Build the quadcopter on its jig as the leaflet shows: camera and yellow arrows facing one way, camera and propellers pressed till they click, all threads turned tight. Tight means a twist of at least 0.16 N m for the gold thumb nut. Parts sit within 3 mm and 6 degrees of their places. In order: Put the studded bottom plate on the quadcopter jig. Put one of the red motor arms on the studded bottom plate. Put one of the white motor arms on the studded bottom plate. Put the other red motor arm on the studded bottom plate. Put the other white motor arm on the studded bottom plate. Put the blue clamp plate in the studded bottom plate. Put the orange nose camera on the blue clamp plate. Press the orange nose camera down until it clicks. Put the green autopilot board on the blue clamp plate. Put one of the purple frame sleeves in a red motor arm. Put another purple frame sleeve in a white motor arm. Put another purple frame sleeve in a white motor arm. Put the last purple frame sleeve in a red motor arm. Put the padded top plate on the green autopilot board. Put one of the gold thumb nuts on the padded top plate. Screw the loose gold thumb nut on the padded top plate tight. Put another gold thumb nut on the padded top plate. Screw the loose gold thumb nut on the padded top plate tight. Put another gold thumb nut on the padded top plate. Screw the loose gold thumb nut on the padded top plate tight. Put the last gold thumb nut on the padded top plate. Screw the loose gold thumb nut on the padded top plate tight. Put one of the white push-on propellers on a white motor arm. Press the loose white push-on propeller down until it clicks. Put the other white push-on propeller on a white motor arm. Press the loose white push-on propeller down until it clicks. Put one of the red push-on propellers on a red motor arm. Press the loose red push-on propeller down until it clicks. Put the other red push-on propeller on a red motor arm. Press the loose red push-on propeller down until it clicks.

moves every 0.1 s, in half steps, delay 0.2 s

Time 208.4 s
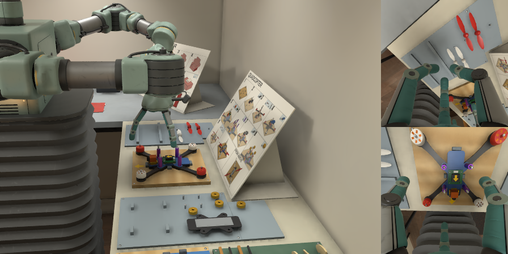C521 R477617532501600501462502407142t500418646i570541647m429541647e484551462 L479609601500600500600500507025t500521647i518490647m482490646e425540646

R501498493t500512500i492495500m508496500
R503500485i489494500m511494500
R508500473t500511500i490494500m510494500
R513502461t500507500i491495500m509494500
R517504447t500506500i490494500m510494500
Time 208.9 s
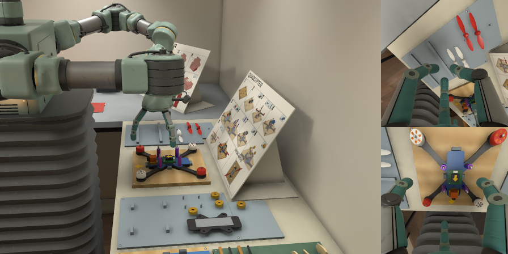C521 R477617532501600501462502407131t500427647i564537647m436537647e484551461 L479609601500600500600500507025t500521647i518490647m482490646e425540646

R522506436t500505500i490494500m510494500
R525508425t500505500i491494500m510494500
R527510417t500507500i490494500m510494500
R529510411t500508500i490494500m510494500
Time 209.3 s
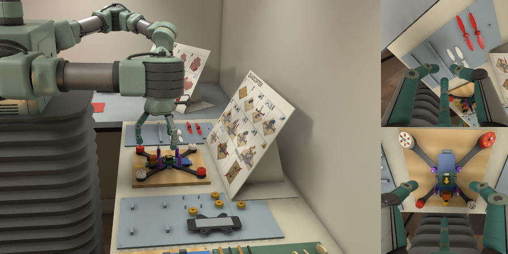C521 R479618525501600501463502407107t500436647i552530647m448530647e484551454 L479609601500600500600500507025t500521647i518490647m482490646e425540646

R530512409t500508499i490494498m510494498
R530512409498502501500t500508500i490494494m510494494
R531512408t500509500i489494490m510494490
R532510409t500509500i489494488m510494488
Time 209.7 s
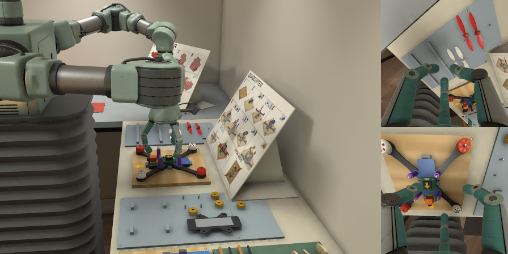C521 R484620512501600501462502407084t500444647i541523647m459523646e482551441 L479609601500600500600500507025t500521647i518490647m482490646e425540646

R531510408t500511494i496498494m504498494
R530512409t500512490i497498495m504498495
R530512409t500512488
R531512410t500509495i498499498m503499498
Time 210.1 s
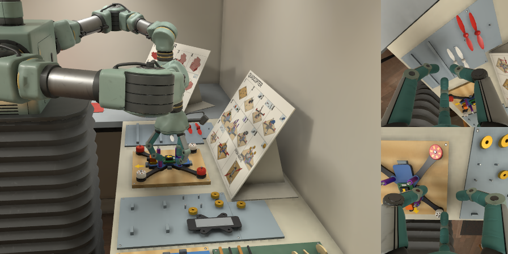C521 R489622498501600501462501408057t500456646i528516635m471516635e478551429 L479609601500600500600500507025t500521647i518490647m482490646e425540646

R531512408t500504502i495497497m506497497
R531512408t500498502i500501500m499500500
R531514408t500501496i501501501m499501501
R531514410500500500500t500501497i499499500m501499500
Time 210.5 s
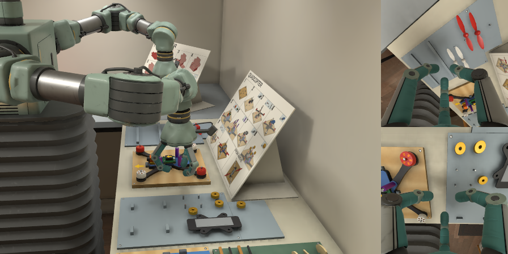C521 R494624484501600501462501408045t500468637i526515632m475515632e473552417 L479609601500600500600500507025t500521647i518490647m482490646e425540646

R531514410t500500498i501500501m499501501
R531514410t500501498i501500500
R531514410m498501500
R528514414498502501500t500501498
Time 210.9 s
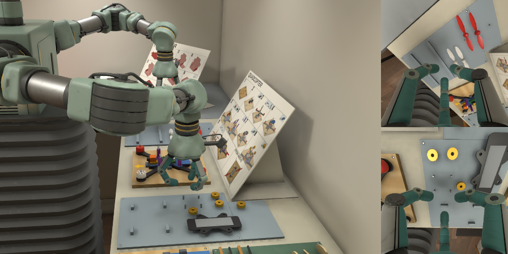C521 R500627470501600501462501408044t500468635i525514632m475515632e468552408 L479609601500600500600500507025t500521647i518490647m482490646e425540646

R527514419
R523514430
R520514441
R514512456
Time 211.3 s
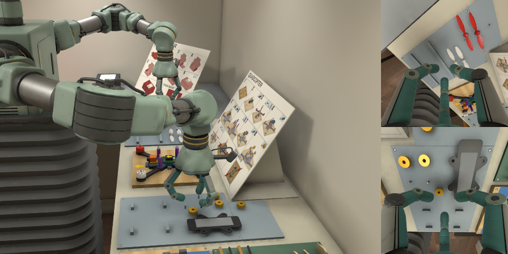C521 R504629456500600501461501408046t500469633i527515633m473516632e463553401 L479609601500600500600500507025t500521647i518490647m482490646e425540646

R510512467
R506508478
hold
hold
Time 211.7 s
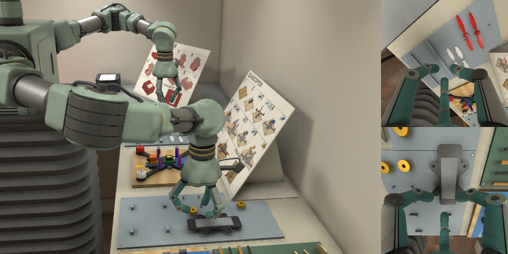C521 R508632448500600500461500408046t500469633i527515633m473516632e460554399 L479609601500600500600500507025t500521647i518490647m482490646e425540646

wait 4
R496498502
R497496504
hold
hold
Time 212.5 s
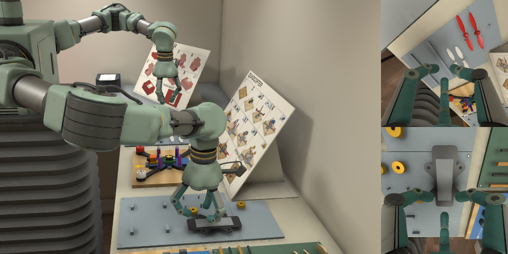C521 R508633447500600500461500408046t500469633i527515633m473516632e460554398 L479609601500600500600500507025t500521647i518490647m482490646e425540646

hold
R497498499
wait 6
R497512499
R497526499
R497536499
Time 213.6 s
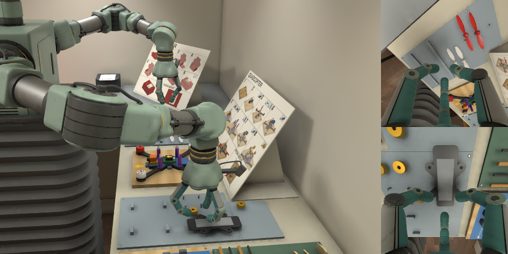C521 R508633447500600500461500408046t500469633i527515633m473516632e460554398 L479609601500600500600500507025t500521647i518490647m482490646e425540646

R497534499
R497522499
R497510499
hold
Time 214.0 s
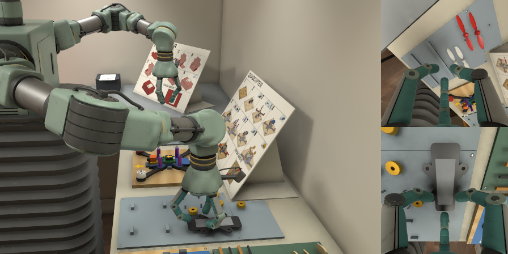C521 R508637447500600500461500408046t500469633i527515633m473516632e460556399 L479609601500600500600500507025t500521647i518490647m482490646e425540646

Rt500503500i496498500m503498500
Rt500509500m504498500
Ri496498500
Rt500505500i496498500m504498500
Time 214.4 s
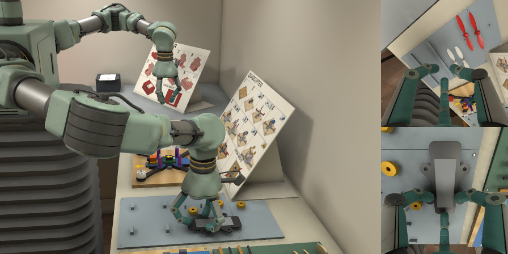C521 R508639447500600500461500408043t500471632i525514632m474515632e461557399 L479609601500600500600500507025t500521647i518490647m482490646e425540646

Rt500498500i500499500m504498500
Ri500499500
Rt500501498i497498498m502499498
Rt500505498i493496497m505497497
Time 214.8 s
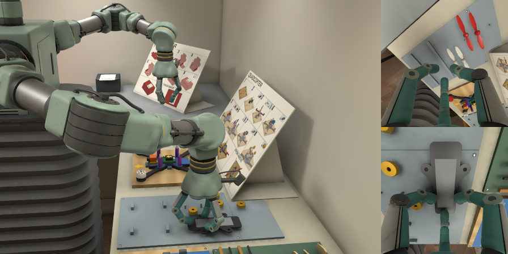C521 R508639447500600500461500408035t500475633i523514633m479512632e461557399 L479609601500600500600500507025t500521647i518490647m482490646e425540646

Rt500504498i494497497m503498498
Rt500504499i494496498
Rt500504498i495494497
hold
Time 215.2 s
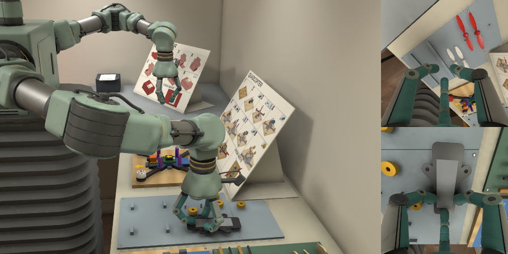C521 R508639447500600500461500408031t500475632i522515632m483510630e461557399 L479609601500600500600500507025t500521647i518490647m482490646e425540646

Rm501499500
Rt500505498i495493497
Rm501499499
R497492499m501499499
R497478499i495492496
R496468505
R493460515t500506497m501500500
R486464533
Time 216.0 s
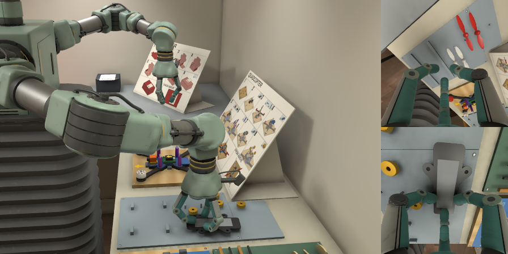C521 R508638447500600500461500408030t500475633i521515632m484509629e460557399 L479609601500600500600500507025t500521647i518490647m482490646e425540646

R479468553i494492496
R469472572i494491496
R463474591500498500500m501499499
R458476603i494491495
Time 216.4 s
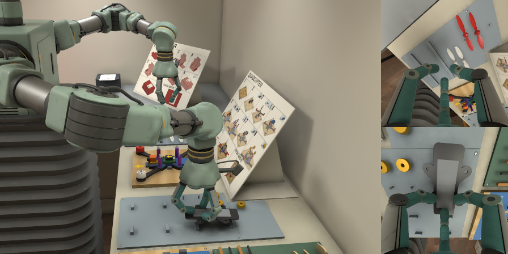C521 R506633450500600500461500408029t500475633i521515632m485509629e461554399 L479609601500600500600500507025t500521647i518490647m482490646e425540646

R454476612t500507496
R453476615i494490495
R451478615502498499500
R450480616m501500500
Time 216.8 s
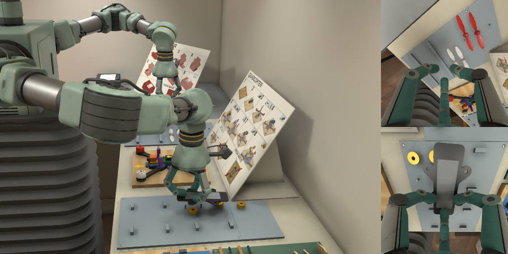C521 R501629465500600500462500408029t500475633i521515633m485508628e466553406 L479609601500600500600500507025t500521647i518490647m482490646e425540646

R450482616
R450480616
R451482615i493489494m501499499
R451482615
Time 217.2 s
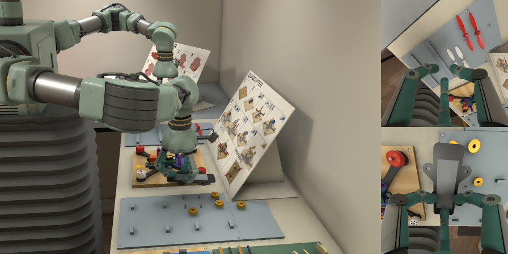C521 R493626484500600500462501407028t500475633i521515633m486508628e473553417 L479609601500600500600500507025t500521647i518490647m482490646e425540646

R450484616501498497500
R451486615
R453488610
R459490600
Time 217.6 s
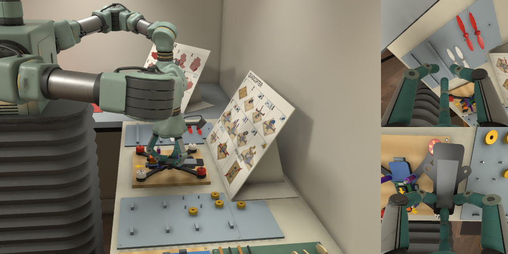C521 R486624502501600500462501407028t500475633i521514633m487507627e480554432 L479609601500600500600500507025t500521647i518490647m482490646e425540646

R463492586
R470498566
R478506546t500508495i494489494
R485508527
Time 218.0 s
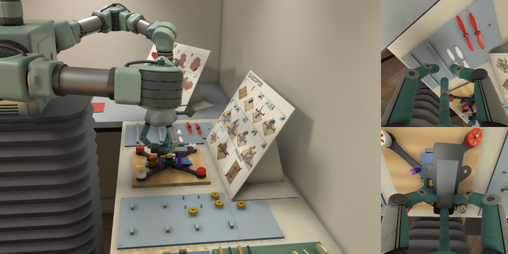C521 R480623519502600500463501407028t500475633i521514633m487507627e483554449 L479609601500600500600500507025t500521647i518490647m482490646e425540646

R493506513
hold
hold
hold
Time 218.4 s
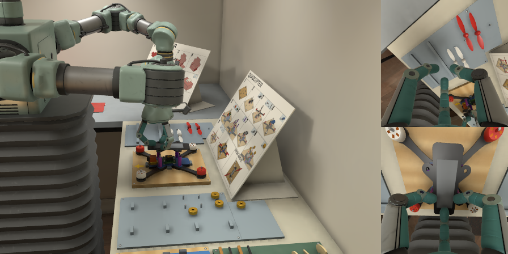C521 R477624525502600500463501407028t500475633i522514633m487507627e484555455 L479609601500600500600500507025t500521647i518490647m482490646e425540646

hold
hold
R497498495
hold
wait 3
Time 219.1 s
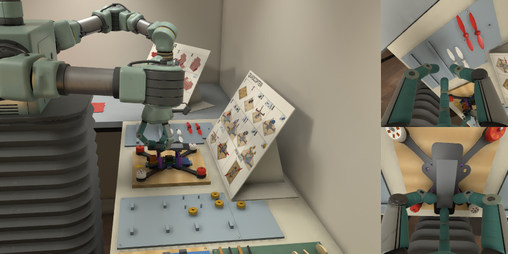C521 R477624525502600501463501407028t500475633i522514633m487507627e484555455 L479609601500600500600500507025t500521647i518490647m482490646e425540646

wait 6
R499498498500498500500
R499500498500496500500t500508496i494488494
R501502497499494498500
R501502497497492499500
R501504497
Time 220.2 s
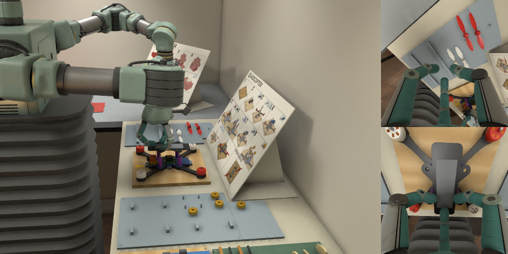C521 R477624525501600501464501407028t500475633i523514633m487507627e484555455 L479609601500600500600500507025t500521647i518490647m482490646e425540646

R499504498
R499506498
R497508499
R499508498
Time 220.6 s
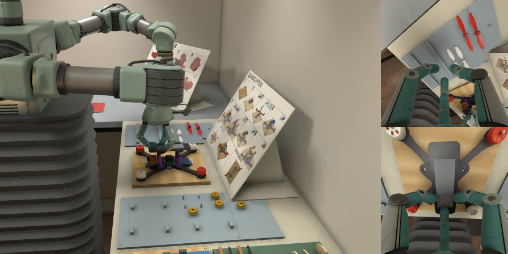C521 R478625525502600499467500406028t500475633i523513633m487507627e484555456 L479609601500600500600500507025t500521647i518490647m482490646e425540646

R498508496
R498496496
hold
hold
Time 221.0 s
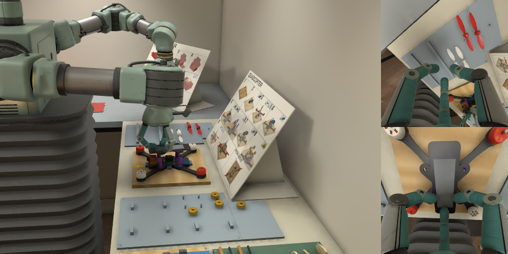C521 R478626525502600499467500406028t500475633i524513632m487507627e484556456 L478609601500600500600500507025t500521647i518490647m482490646e425540646

hold
hold
hold
R497490499
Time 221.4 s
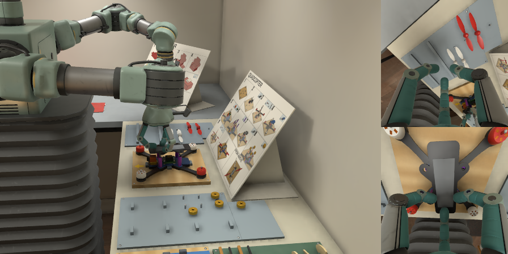C521 R478626525502600499467500406029t500475633i524513633m487507627e484556456 L479609601500600500600500507025t500521647i518490647m482490646e425540646

R497486499
R497486499i491490494
hold
hold
hold
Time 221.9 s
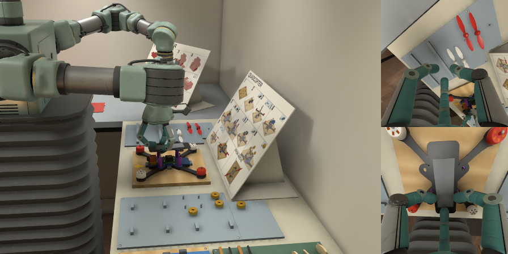C521 R477625525502600499467500406028t500475633i524513633m487507627e484555456 L479609601500600500600500507025t500521647i518490647m482490646e425540646

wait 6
R497496499501504502500
R497496499502508504500
R497498499503512505500
R496500497503514505500
R496502497
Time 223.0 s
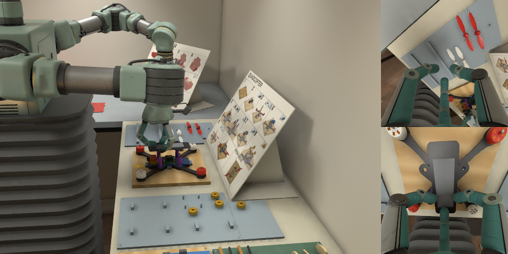C521 R477624525501600500466500406028t500475633i524513633m487507627e484555456 L479609601500600500600500507025t500521647i518490647m482490646e425540646

R496504497
R497506499
R499508498i490491494
R499508498
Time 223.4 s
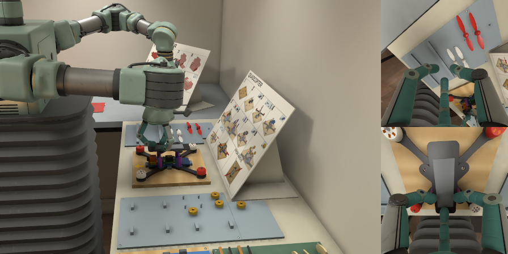C521 R477625525498600501460500408028t500475633i524513633m487507627e484557455 L479609601500600500600500507025t500521647i518490647m482490646e425540646

R499508498
hold
hold
hold
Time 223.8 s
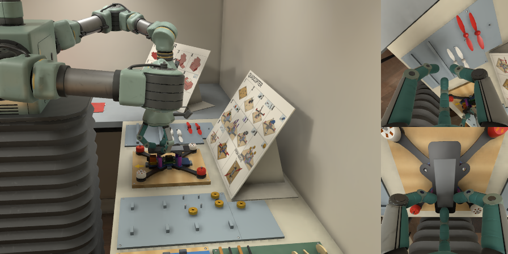C521 R477626525498600501460500408028t500476633i523514633m487507627e484558455 L479609601500600500600500507025t500521647i518490647m482490646e425540646

hold
R498504496
R498508496t500505497i492492495
Rt500502499i497497499
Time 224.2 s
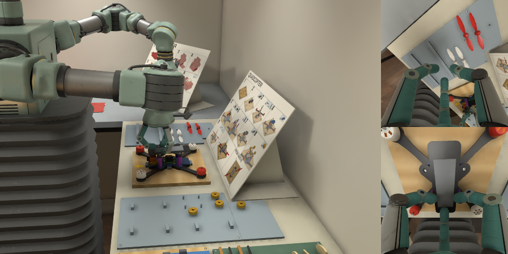C521 R477627525499600501460500408028t500476633i524514633m487507627e484558455 L479609601500600500600500507025t500521647i518490647m482490646e425540646

Rt500499500i501500500m499500500
Rt500498500i502501500m498501500
Rt500496500i503502500m497502500
Rt500493500i506504502m491506502
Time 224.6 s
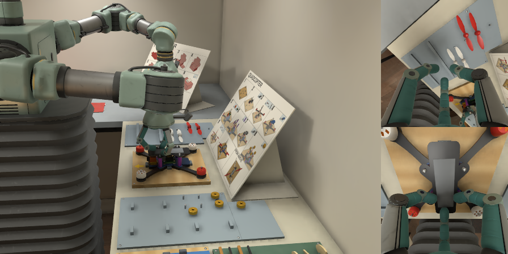C521 R477628525499600501460500408028t500475633i524514633m487507627e484559455 L479609601500600500600500507025t500521647i518490647m482490646e425540646

R497498499i503502500m490506504
Rt500497500i501500499m491506504
Ri500500499m494504503
hold
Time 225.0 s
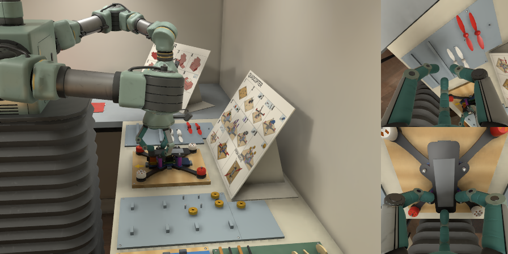C521 R477628525499600501460500408041t500469633i527516634m480512629e484559455 L479609601500600500600500507025t500521647i518490647m482490646e425540646

Rm498501501
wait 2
R501486493500498500500
R507478485500492500500
R525476466500480500500m499500500
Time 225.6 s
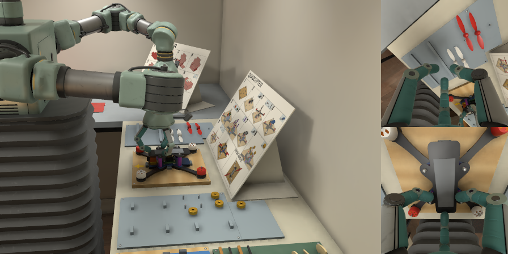C521 R477628525499600501460500408046t500468633i527516633m474515632e484559455 L479609601500600500600500507025t500521647i518490647m482490646e425540646

R542484443500466500500t500503500i496498500m503498500
R564494417501450497500t500504500m504498500
R579500398501436497500i496497500m504498500
R589506383501428497500i499500500m501500500
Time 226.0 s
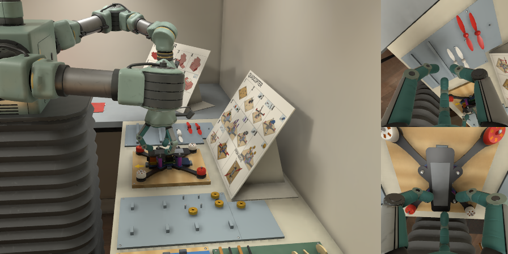C521 R480626522498600500468500405045t500469633i527515633m474515632e483556452 L479609601500600500600500507025t500521647i518490647m482490646e425540646

R593508378499424498500t500504499i497498499m503498499
R594512376500422500500t500503500i498499500m501499500
R595514377499420498500t500502499i496498499m503498499
R593516378499420498500t500500501i500500501m500500501
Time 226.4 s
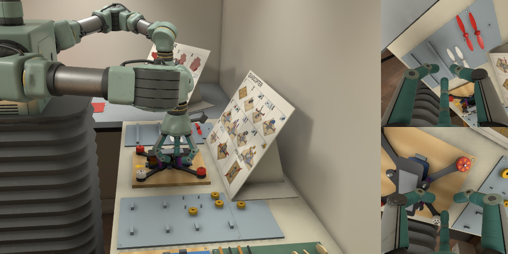C521 R493627505499600500503500400037t500473633i523514632m477513632e481551437 L479609601500600500600500507025t500521647i518490647m482490646e425540646

R593518378501422497500t500502499i497498499m503498499
R586520387501428497500t500500501i501500501m499500501
R578522396499434498500
R561522419499448498500
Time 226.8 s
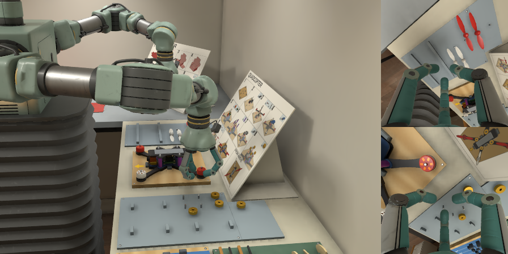C521 R508629486500600500543500410033t500475632i521512632m479512632e478549426 L479609601500600500600500507025t500521647i518490647m482490646e425540646

R544520442499462498500i501501500
R525514466499478498500
hold
hold
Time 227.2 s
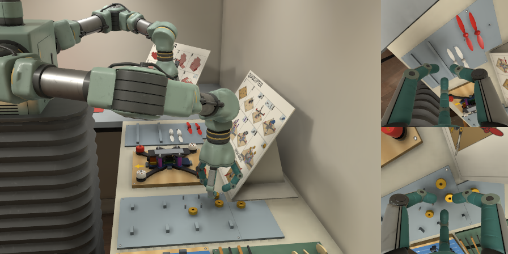C521 R519633472500600500569500427033t500475633i521512633m478512633e476550422 L479609601500600500600500507025t500521647i518490647m482490646e425540646

R499496498500498500500
R497496499
hold
hold
hold
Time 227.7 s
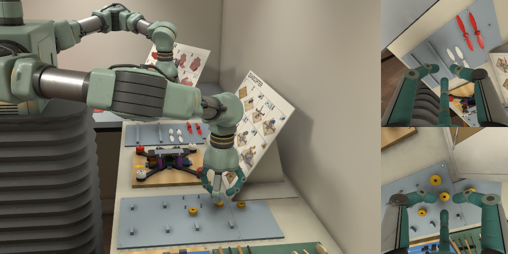C521 R521634470500600500572500431034t500475633i522513633m478512633e475550421 L479609601500600500600500507025t500521647i518490647m482490646e425540646

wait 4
R497514499
R497532499
R496542500
R497540499
R496526497
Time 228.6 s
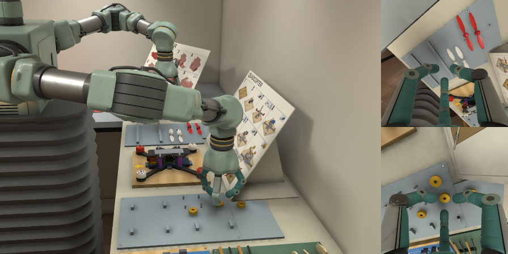C521 R521637470500600500572500431034t500475633i522513633m478512633e476551422 L479609601500600500600500507025t500521647i518490647m482490646e425540646

hold
R496504497
Rt500505500i496498500m504498500
Rt500513500i490494500m511494500
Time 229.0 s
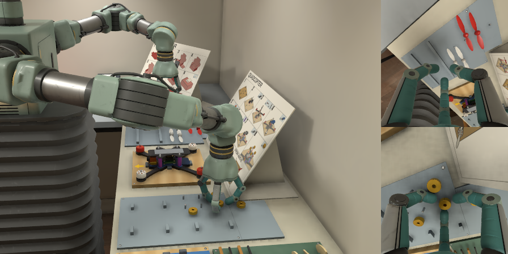C521 R521641470500600500572500431034t500475633i522513633m478512633e476555422 L479609601500600500600500507025t500521647i518490647m482490646e425540646

Ri490494500
Rt500505499i495497499m505497499
Rt500499497i497498496m503498496
Rt500502495i493496493m507496493
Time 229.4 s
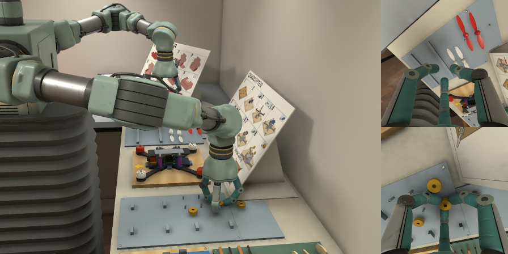C521 R520641470500600500572500431018t500484634i516509634m485509634e476555422 L479609601500600500600500507025t500521647i518490647m482490646e425540646

Rt500506495i489494492m511494492
Rt500506496i490495494m510496494
hold
Ri491496495
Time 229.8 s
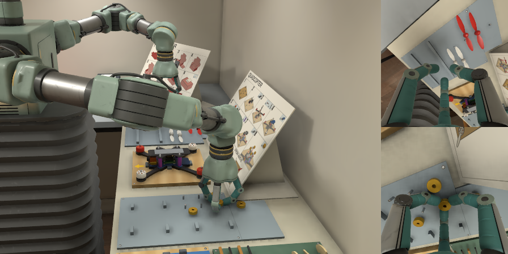C521 R520642470500600500572500431017t500483631i515508631m485508631e476555422 L479609601500600500600500507025t500521647i518490647m482490646e425540646

hold
hold
R498480501
R495464503500498500500
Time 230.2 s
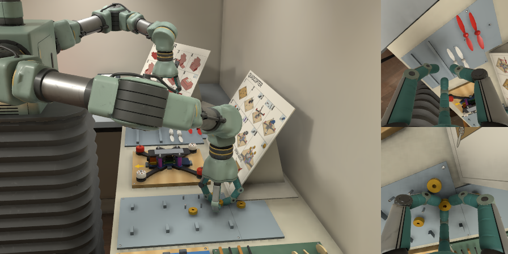C521 R520641470500600500572500431017t500484631i515508631m485508631e476555422 L479609601500600500600500507025t500521647i518490647m482490646e425540646

R484454516500484500500
R468456533500468500500
R444460560500442500500
R426460581500422500500
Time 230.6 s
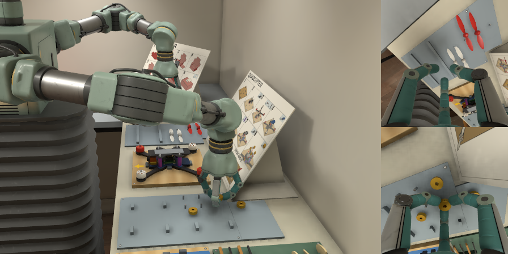C521 R520637471500600500575500434017t500484631i515508631m485508631e476553422 L479609601500600500600500507025t500521647i518490647m482490646e425540646

R411460596500406500500
R405462605500398500500
R399464608500394500500
R398466610501392502500
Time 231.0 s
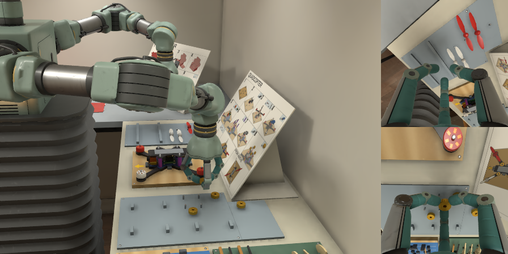C521 R509631484501600500595499469017t500484631i515508631m485508631e477547425 L479609601500600500600500507025t500521647i518490647m482490646e425540646

R397468609501392502500
R399472608501394502500
R405476602500400500500
R414482593500410500500t500504498i491495494m509495494
